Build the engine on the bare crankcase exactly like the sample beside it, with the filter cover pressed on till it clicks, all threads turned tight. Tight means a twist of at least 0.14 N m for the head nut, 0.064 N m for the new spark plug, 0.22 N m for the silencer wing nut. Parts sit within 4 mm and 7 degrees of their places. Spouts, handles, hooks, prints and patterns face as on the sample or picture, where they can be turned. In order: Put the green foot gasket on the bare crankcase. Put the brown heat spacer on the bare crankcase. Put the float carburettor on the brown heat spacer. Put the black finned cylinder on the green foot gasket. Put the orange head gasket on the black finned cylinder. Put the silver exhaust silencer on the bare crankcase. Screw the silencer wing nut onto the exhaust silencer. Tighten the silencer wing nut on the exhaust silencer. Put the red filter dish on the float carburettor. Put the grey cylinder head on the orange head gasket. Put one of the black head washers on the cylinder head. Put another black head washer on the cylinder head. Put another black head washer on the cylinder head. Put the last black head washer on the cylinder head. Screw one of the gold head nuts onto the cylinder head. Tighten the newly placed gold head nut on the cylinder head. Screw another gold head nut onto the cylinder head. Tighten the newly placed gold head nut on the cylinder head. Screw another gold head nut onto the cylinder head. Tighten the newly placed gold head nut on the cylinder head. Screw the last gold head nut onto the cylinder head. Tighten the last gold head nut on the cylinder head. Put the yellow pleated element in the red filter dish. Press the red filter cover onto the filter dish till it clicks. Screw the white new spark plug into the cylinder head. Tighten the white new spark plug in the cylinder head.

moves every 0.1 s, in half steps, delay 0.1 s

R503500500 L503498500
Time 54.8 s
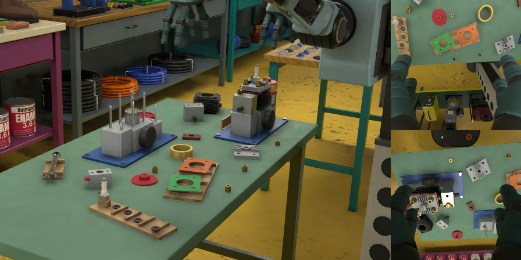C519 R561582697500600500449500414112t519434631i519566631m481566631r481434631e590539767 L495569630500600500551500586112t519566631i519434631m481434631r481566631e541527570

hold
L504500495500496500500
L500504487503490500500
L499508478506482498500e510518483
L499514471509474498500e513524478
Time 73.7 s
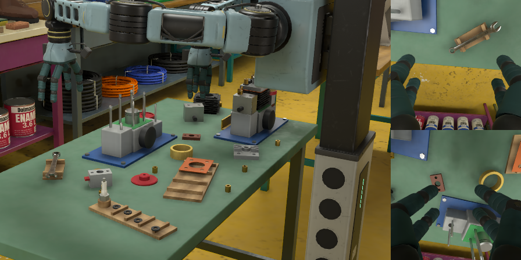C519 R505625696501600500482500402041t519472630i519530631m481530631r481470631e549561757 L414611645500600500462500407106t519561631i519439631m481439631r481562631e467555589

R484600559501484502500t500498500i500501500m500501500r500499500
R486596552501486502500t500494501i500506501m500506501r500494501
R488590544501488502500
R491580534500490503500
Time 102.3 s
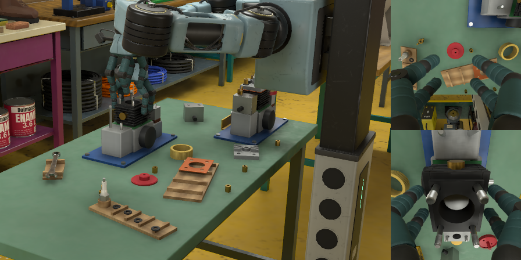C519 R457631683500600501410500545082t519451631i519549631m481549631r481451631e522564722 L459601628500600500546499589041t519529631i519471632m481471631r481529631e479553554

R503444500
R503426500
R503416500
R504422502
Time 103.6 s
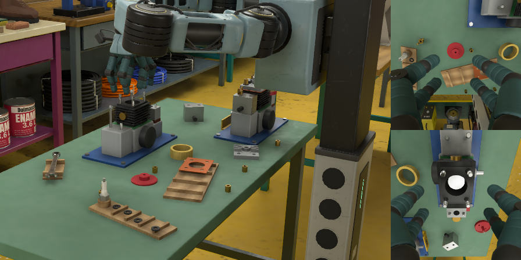C519 R457611683500600501410500544082t519451631i519549631m481549631r481451631e522556723 L459601628500600500545499589041t519529631i519471632m481471631r481529631e479553554

B501496545
B501496551
B501496546
B500497531
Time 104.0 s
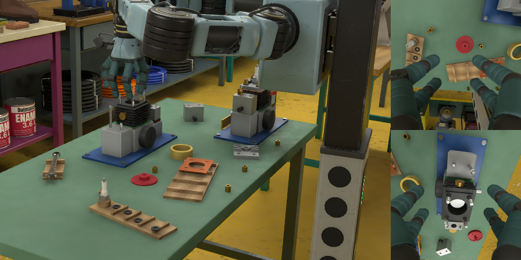C519 R453611668500600501405500532082t519451631i519549631m481549631r481451631e513556718 L462601614500600501533499594041t519529631i519471632m481471631r481529631e490553545

hold
hold
hold
hold
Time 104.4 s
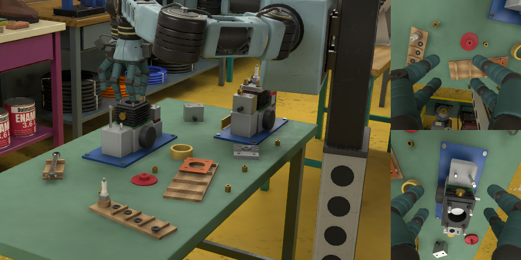C519 R452611665500600501404500529082t519451631i519549631m481549631r481451631e510556715 L463601611500600500530500595041t519529631i519471632m481471631r481529631e495553541

hold
hold
hold
hold
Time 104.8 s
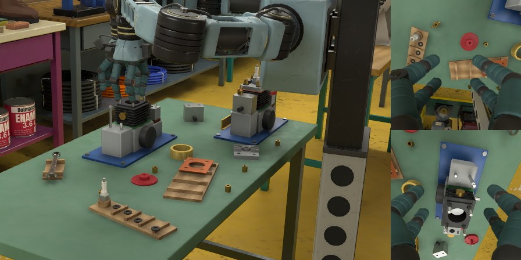C519 R452611664500600501404500529082t519451631i519549631m481549631r481451631e510556715 L463601611500600501530499595041t519529631i519471632m481471631r481529631e495553541

R505488506t500502500i500498500m500498500r500502500 L509504506t500508500i500492500m500492500r500508500
R511478514500498500500t500507501i500490501m500491501r500509501 L514512509t500520500i500480500m500480500r500520500
R524472539500494500500t500503500i500497500m500497500r500502500 L526524518t500531500i500469500m500469500r500531500
R539476570500490500500t500508500i500489500m500489500r500511500 L537534527500498500500t500526500i500473500m500473500r500527500
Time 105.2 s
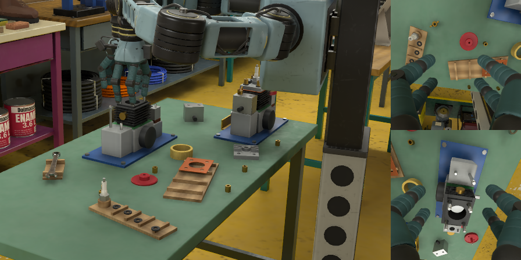C519 R453609666500600501404499528072t519455631i519544631m481544632r481456632e510555718 L465603612500600501530499595074t519546632i519456632m481456632r481544632e495553541

R556490606500486500500t500499500i500502500m500502500r500498500 L549544536t500516499i500482499m500482499
R567506627499484498500t500498500i500503500e555502628 L558554544500496500500
R575520639499482498500m500505500e570506632 L567562550
R577526642500480497500 L572570554500496500500
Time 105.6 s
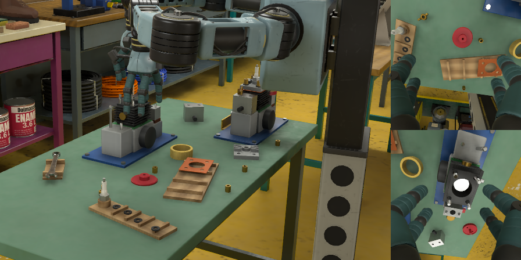C519 R461608682499600500402499521073t519455631i519544631m481545632r481456632e516555733 L472610617500600500529500596107t519562631i519439632m481439631r481561632e493555543

R579530641500480497500 L575574554
R579532641500480497500 L576576553500496500500
R577534642500480497500 L578576555
R576534640500480497500 L578576555500496500500
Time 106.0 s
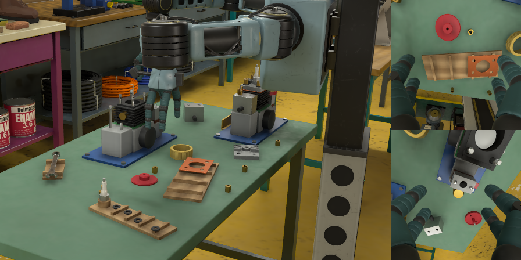C519 R476614708499600500400499508075t519454631i519546631m481546632r481454632e536558757 L486625627500600500526500597108t519562631i519438631m481438631r481562631e486560552

R576536640502480499500e615510569 L576576553e463534567
R577540637502480499500 L572578551502496499500
R575548636502482499500 L566578546
R573556633500482497500 L560576540
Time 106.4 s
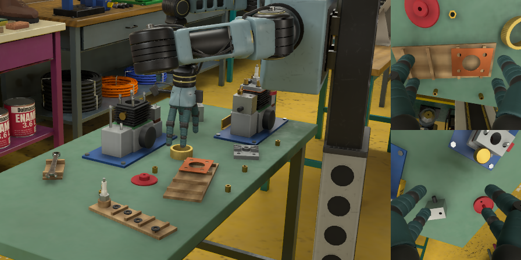C519 R487619729499600500400499498075t519454631i519546631m481546632r481454632e551559766 L497636635500600499525501597108t519562631i519438631m481438631r481562631e482565561

R570570625500482497500 L548570532501498502500
R564580617502484499500 L538562524
R552590594502486499500 L523548515
R538592569 L513536508
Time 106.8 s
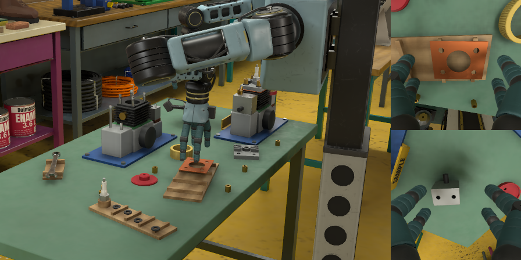C519 R498631750500600499401499488075t519454631i519546631m481546632r481454632e569562770 L505648641500600499524501597108t519562631i519438631m481438631r481562631e479573571

R524578539502494499500 L506520501
R513556518
R506530505
R503512500501500502500
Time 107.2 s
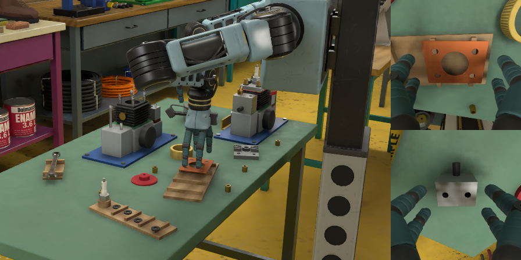C519 R502644757501600500401501484075t519454631i519546631m481546632r481454632e573565771 L506651641500600500523500597108t519562631i519438631m481438631r481562631e479576573

hold
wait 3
R500498497 L500500497
R500498493 L499500496
hold
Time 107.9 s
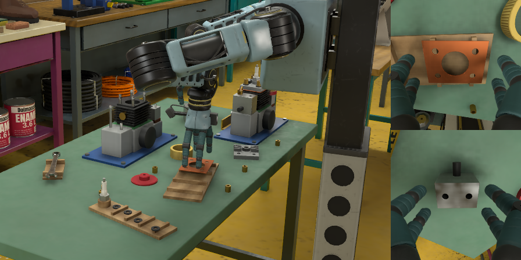C519 R502645757500600500401500484075t519454631i519546631m481546632r481454632e573565771 L506651641500600500523500597108t519562631i519438631m481438631r481562631e479576573

R500498493 L499500496
hold
R500498497
hold
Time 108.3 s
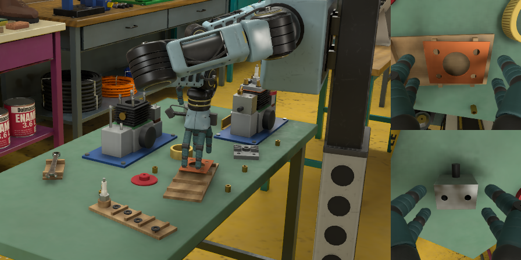C519 R502645756500600500401500484075t519454631i519546631m481546632r481454632e573565771 L505652641500600500524500597108t519562631i519438631m481438631r481562631e479576572

hold
L502506499
L502514499502498499500
L502524499
L502528499
L502526499500500500500
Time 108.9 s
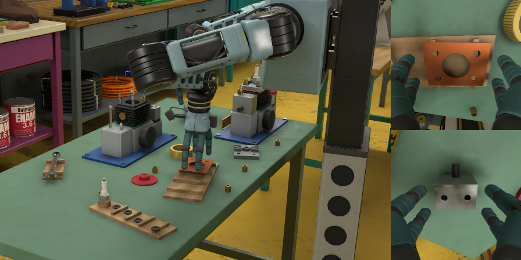C519 R502645756500600500401500484075t519454631i519546631m481546632r481454632e573565771 L505654641500600500523500597108t519562631i519438631m481438631r481562631e480577572

L502520499
L503514498
hold
hold
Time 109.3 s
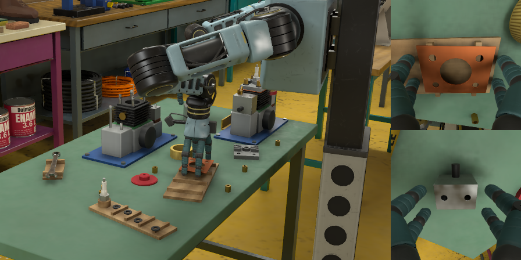C519 R502645756500600500401500484075t519454631i519546631m481546632r481454632e573565771 L505657641500600500523500597108t519562631i519438631m481438631r481562631e480579573

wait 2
Lt500495500i500504500m500505500r500496500
hold
Lt500495500m500505500
Lt500495500i500504500m500505500r500496500
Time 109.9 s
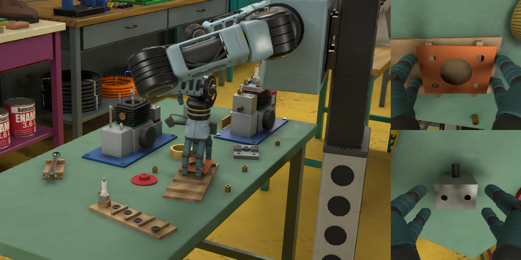C519 R502645756500600500401500484075t519454631i519546631m481546632r481454632e573565771 L506658641500600500523500597100t519558631i519442632m481442631r481559632e480579573

Lt500495500i500504500m500505500r500496500
Lt500495500m500505500
Lt500501500i500504500m500499500r500497500
Lt500499500i500501500m500502500r500499500
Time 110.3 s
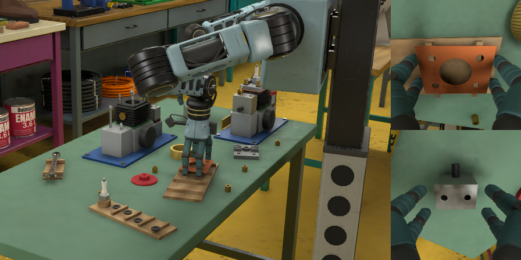C519 R502645756500600500401500484075t519454631i519546631m481546632r481454632e573565771 L506658641500600500523500597094t519554631i519444631m481445631r481555632e480579573

Lt500495501i500506501m500508501r500494501
Lt500490501i500511502m500515502r500489502
Lt500489501i500514502m500516502r500486502
Li500514502
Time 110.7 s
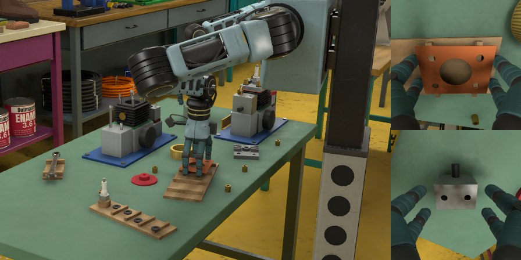C519 R502645756500600500401500484075t519454631i519546631m481546632r481454632e573565771 L506658641500600500523500597091t519553631i519446632m481446631r481554632e480579573

L499494498
L499484498
L496464501
L492442506500502500500
L479418518
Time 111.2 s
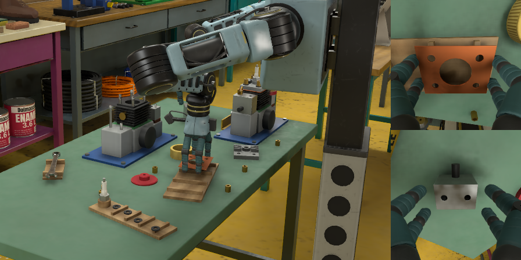C519 R502645756500600500401500484075t519454631i519546631m481546632r481454632e573565771 L505653641500600500523500597091t519553631i519446632m481446631r481554632e480577572

L461400534500506500500
L441392548500508500500e483442527
L430392559500510500500e483440537
L421396568500512500500
